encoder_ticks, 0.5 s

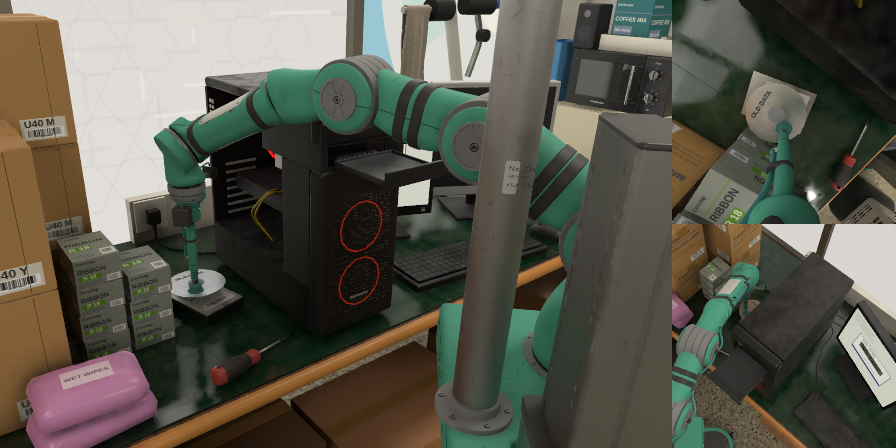R joints -66 61 9 47 -21 75 45, 363 668 57, 0 0 -100, 0 -100 0, 0. Torso joints 531. Camera -611 262 646, 91 11 -39, 13 -99 2
1301,2737,2149,2582,1808,2900,2560,0,531

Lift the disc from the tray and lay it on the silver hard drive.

1302,2764,2159,2571,1818,2868,2570,0,531
